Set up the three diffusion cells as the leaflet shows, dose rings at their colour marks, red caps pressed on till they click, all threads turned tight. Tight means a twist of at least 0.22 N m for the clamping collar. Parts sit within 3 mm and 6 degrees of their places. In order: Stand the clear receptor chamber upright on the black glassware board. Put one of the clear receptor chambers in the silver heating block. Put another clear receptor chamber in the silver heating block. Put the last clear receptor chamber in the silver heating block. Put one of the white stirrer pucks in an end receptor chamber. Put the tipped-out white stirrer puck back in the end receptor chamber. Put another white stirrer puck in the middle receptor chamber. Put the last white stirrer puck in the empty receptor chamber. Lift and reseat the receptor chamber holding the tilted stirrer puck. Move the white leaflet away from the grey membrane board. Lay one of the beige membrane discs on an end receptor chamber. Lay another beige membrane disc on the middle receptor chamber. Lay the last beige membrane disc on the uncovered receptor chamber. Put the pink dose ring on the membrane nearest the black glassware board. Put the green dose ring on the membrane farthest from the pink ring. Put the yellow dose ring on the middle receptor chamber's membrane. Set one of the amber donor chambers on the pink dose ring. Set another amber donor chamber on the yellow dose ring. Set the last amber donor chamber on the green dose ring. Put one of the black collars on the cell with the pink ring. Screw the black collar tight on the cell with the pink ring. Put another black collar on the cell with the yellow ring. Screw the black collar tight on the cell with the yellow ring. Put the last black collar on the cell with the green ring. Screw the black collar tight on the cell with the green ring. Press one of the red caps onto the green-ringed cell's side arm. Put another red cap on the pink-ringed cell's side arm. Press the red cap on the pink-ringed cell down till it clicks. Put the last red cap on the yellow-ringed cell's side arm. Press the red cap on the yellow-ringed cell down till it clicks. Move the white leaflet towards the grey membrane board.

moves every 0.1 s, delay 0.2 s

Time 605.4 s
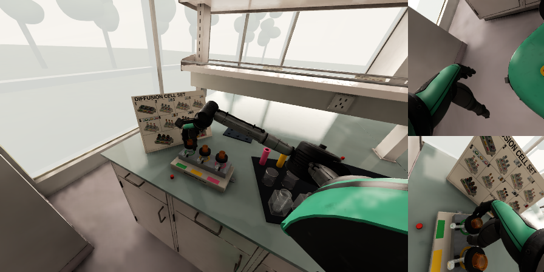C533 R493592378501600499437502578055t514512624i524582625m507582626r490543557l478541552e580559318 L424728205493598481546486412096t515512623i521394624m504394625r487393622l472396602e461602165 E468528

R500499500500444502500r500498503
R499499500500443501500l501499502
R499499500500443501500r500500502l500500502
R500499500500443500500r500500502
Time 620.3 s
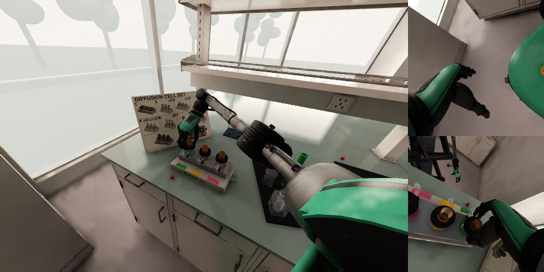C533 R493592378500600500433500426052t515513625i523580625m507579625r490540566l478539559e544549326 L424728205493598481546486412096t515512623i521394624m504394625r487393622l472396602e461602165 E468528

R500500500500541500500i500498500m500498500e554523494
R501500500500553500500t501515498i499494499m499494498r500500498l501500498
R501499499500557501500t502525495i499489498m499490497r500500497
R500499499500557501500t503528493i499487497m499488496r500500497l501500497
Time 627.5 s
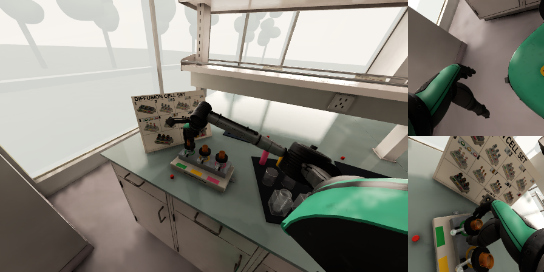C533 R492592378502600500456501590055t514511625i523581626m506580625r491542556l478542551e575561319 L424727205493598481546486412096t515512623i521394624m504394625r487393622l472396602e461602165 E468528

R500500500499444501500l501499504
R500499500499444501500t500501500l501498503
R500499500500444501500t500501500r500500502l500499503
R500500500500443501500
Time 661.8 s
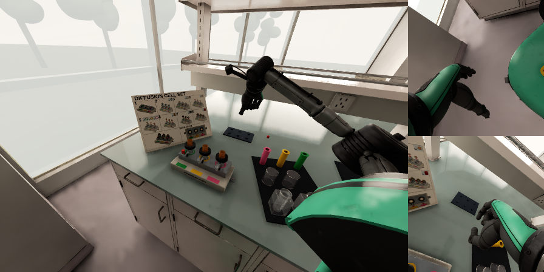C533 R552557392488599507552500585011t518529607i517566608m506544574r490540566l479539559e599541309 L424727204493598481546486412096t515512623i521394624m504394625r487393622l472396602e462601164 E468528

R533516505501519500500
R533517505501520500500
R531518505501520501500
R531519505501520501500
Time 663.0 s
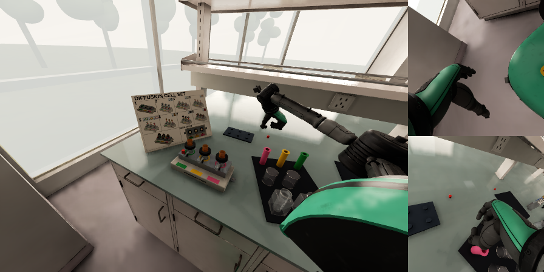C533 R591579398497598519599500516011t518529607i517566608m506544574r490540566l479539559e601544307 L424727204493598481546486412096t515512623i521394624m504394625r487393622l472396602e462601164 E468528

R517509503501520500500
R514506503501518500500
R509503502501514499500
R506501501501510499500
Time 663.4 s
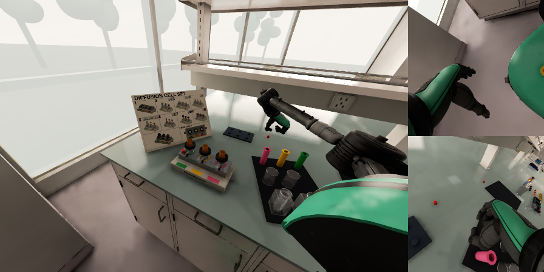C533 R600584399503598520599500485011t518529607i517566608m506544574r490540566l479539559e595547312 L424727204493598481546486412096t515512623i521394624m504394625r487393622l472396602e462601164 E468528

hold
hold
hold
B498499501
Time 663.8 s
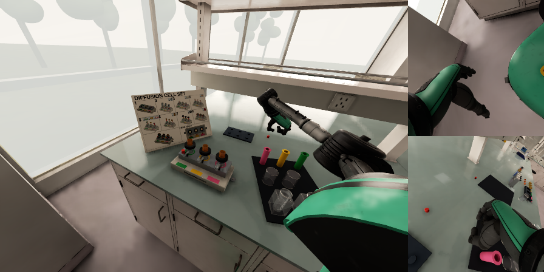C533 R603585399506598520596499473011t518529607i517566608m506544574r490540566l479539559e592547313 L424727204493598481546486412096t515512623i521394624m504394625r487393622l472396602e462601164 E468528

B493494506
B488490511
B488489511
B493494507
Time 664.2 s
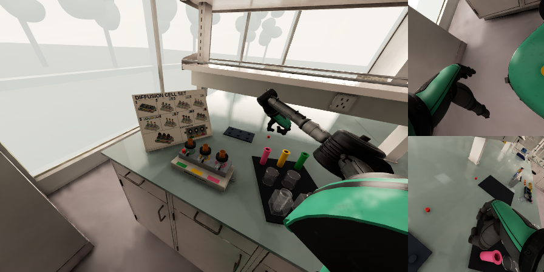C533 R603584399507598520596499473011t518529607i517566608m506544574r490540566l479539559e593547313 L425727204493598480546486412096t515512623i521394624m504394625r487393622l472396602e463601164 E468528

B496494512
B494492524
B493488532
B494490527
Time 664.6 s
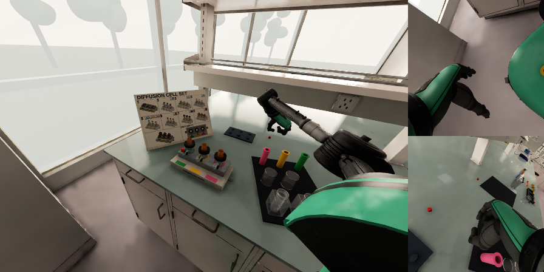C533 R603584399507598521596499474011t518529607i517566608m506544574r490540566l479539559e594547313 L425727204493598481546486412096t515512623i521394624m504394625r487393622l472396602e463601164 E468528

B496494516
B497496518
B498493531
B498489543
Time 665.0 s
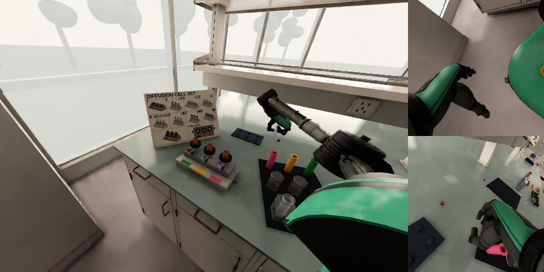C533 R603585399506598520596499473011t518529607i517566608m506544574r490540566l479539559e591547313 L423727204492598481546486412096t515512623i521394624m504394625r487393622l472396602e460601164 E468528

B497489543
B497492532
B498496517
B500496517
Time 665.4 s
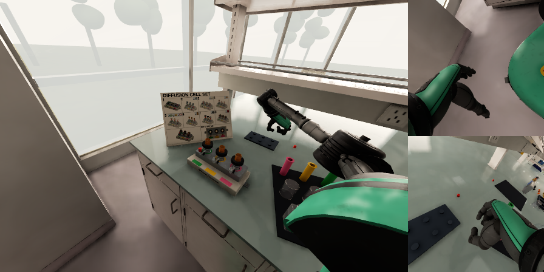C533 R602585399506598520596499473011t518529607i517566608m506544574r490540566l479539559e591547313 L424727204492598480546486412096t515512623i521394624m504394625r487393622l472396602e461601163 E468528

B500494532
B499490547
B498489553
B499489549
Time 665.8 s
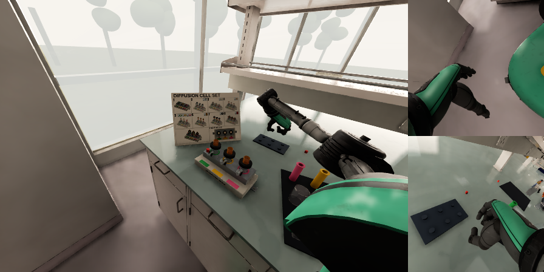C533 R603584399507598521596499474011t518529607i517566608m506544574r490540566l479539559e595547312 L425727204493598481546486412096t515512623i521394624m504394625r487393622l472396602e461601165 E468528

B499493537
B500497518
hold
hold
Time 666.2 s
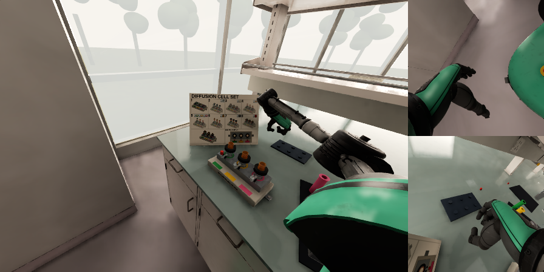C533 R602585399506598520596499473011t518529607i517566608m506544574r490540566l479539559e592547313 L424727204493598481546486412096t515512623i521394624m504394625r487393622l472396602e461601164 E468528

hold
hold
hold
hold
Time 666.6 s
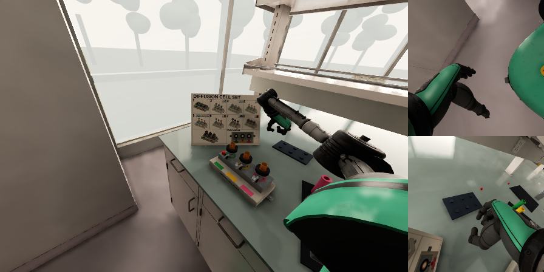C533 R603585399506598521596499473011t518529607i517566608m506544574r490540566l479539559e592547313 L424727204493598481546486412096t515512623i521394624m504394625r487393622l472396602e462601164 E468528

hold
R511494499501498500500t500499500i500501500
R524489497503496499500
R539489495504496499500
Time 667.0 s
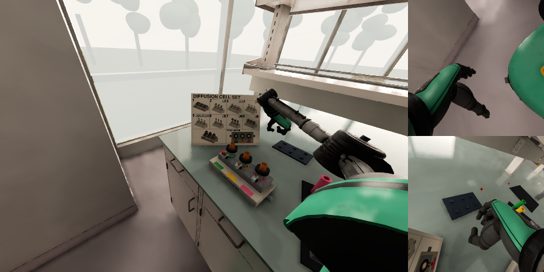C533 R604584399506598521597499474012t518528607i517566608m506544574r490540566l479539559e594547313 L424727204493598481546486412096t515512623i521394624m504394625r487393622l472396602e462601164 E468528

R548494494503496500500
R554499493502496500500
R554503493503497500500
R553505492503497500500
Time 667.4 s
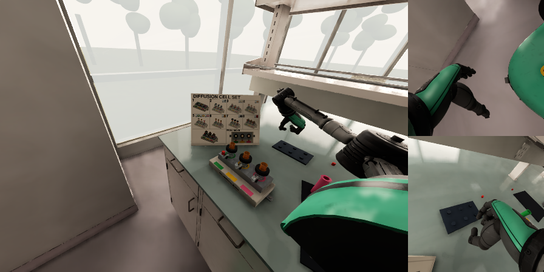C533 R619581398506597525598499479013t517528606i517567608m506544574r490540566l479539559e601543307 L424727204493598481546486412096t515512623i521394624m504394625r487393622l472396602e462601164 E468528

R553507492503497500500
R553510491502497499500
R553512490502497499500
R552515489503496500500
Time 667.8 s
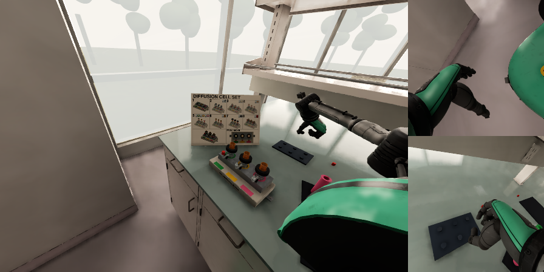C533 R642584394505596529599500484013t517528606i517567608m506544574r490540566l479539559e608537299 L424727204493598481546486412096t515512623i521394624m504394625r487393622l472396602e462601164 E468528

R551518488503496500500
R548522486503496500500
R545526485504496500500
R541531483505495499500
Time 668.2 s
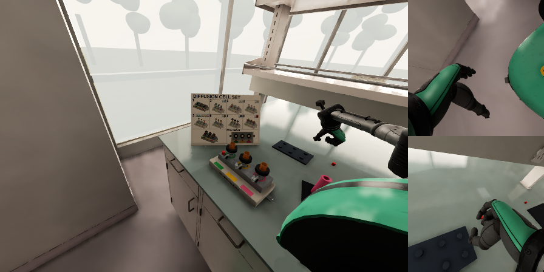C533 R665592389503594533600500490013t517528606i517567608m506544574r490540566l479539559e611533295 L424727204493598481546486412096t515512623i521394624m504394625r487393622l472396602e462601164 E468528

R536534481505494499500
R528530483504494500500
R520523487504495500500
R512514492503497500500
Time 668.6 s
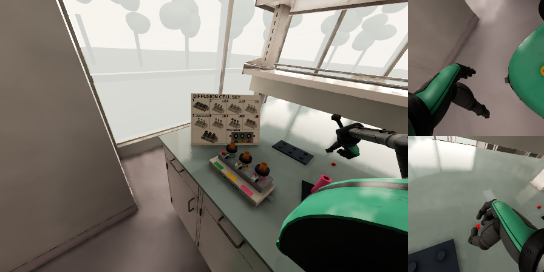C533 R680604382500592540600500499013t517528606i517567608m506544574r490540566l479539559e612534294 L424727204493598481546486412096t515512623i521394624m504394625r487393622l472396602e462601164 E468528

R507506496502498500500
R503502498
R501500499
hold
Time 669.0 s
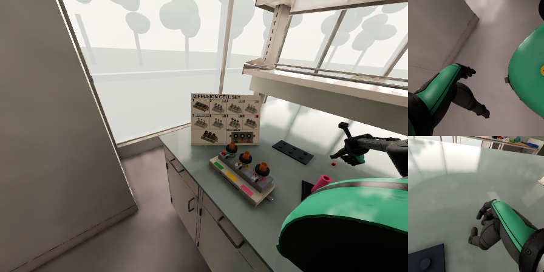C533 R684608380499590543600500502013t517528606i517567608m506544574r490540566l479539559e612536294 L424727204493598481546486412096t515512623i521394624m504394625r487393622l472396602e462601164 E468528

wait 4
R499501500
hold
hold
hold
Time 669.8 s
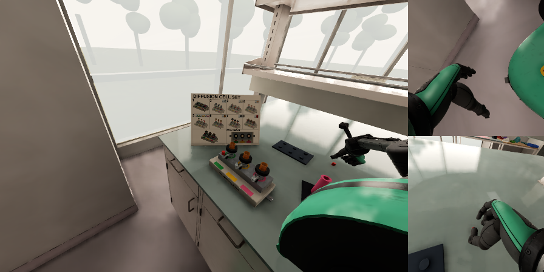C533 R683608380499591542600500502013t517528606i517567608m506544574r490540566l479539559e612536294 L424727204493598481546486412096t515512623i521394624m504394625r487393622l472396602e462601164 E468528

R495500500
R491500500
R491499500
R493499499
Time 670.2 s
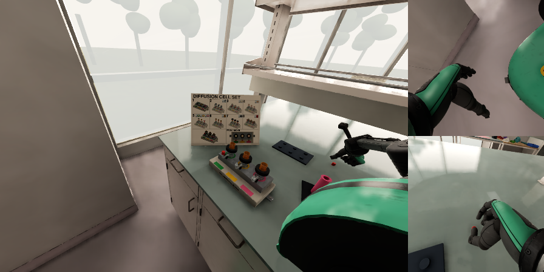C533 R683608380499591542600500502013t517528606i517567608m506544574r490540566l479539559e612535294 L424727204493598481546486412096t515512623i521394624m504394625r487393622l472396602e462601164 E468528

hold
hold
hold
hold
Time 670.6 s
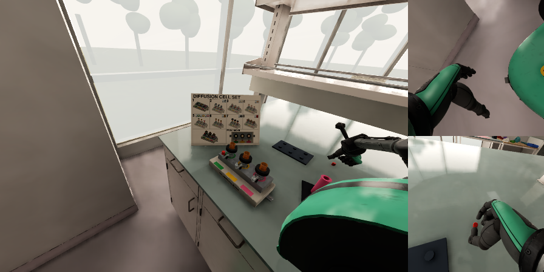C533 R680608380499591543600500502013t517528606i517567608m506544574r490540566l479539559e613532293 L424727204493598481546486412096t515512623i521394624m504394625r487393622l472396602e462601164 E468528

hold
R505503500500501500500
R509508500
R509513500500501500500
R507516500
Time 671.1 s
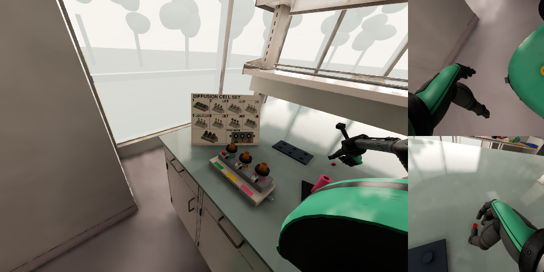C533 R681609380499591542600500501013t517528606i517567608m506544574r490540566l479539559e613533293 L424727204493598481546486412096t515512623i521394624m504394625r487393622l472396602e462601164 E468528

R504515500500501499500
R502512500
R501507500
R500504500
